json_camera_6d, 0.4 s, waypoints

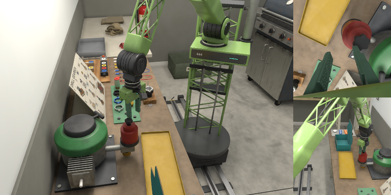R -56 71 1050, 0 85 53, -65 40 -64, 44. Base. Camera 842, 0 -84 -54
{"arm": {"position": [-0.056, 0.071, 1.050], "rotation": [0.760, 0.344, -0.552, -0.650, 0.404, -0.643], "gripper": 0.044}, "base": [0.000, 0.000, 0.000]}

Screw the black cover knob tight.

{"arm": {"position": [-0.048, 0.094, 1.019], "rotation": [0.760, 0.347, -0.549, -0.650, 0.414, -0.637], "gripper": 0.044}, "base": [0.000, 0.000, 0.001]}
